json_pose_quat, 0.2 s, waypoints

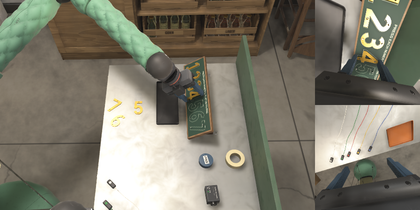R 635 -199 179, 0 0 -100, 0 -100 0, 110. L 893 369 62, 57 5 -82, 82 8 57, 59. Camera 852 -358 1071, -7 55 -83, 100 8 -3
{"right": {"position": [0.635, -0.199, 0.179], "rotation": [0.001, 1.000, 0.000, -0.001], "gripper": 0.110}, "left": {"position": [0.893, 0.369, 0.062], "rotation": [0.204, 0.642, 0.705, 0.220], "gripper": 0.059}}

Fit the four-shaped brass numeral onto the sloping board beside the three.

{"right": {"rotation": [0.000, 1.000, 0.000, -0.001]}, "left": {"position": [0.894, 0.368, 0.060], "gripper": 0.045}}
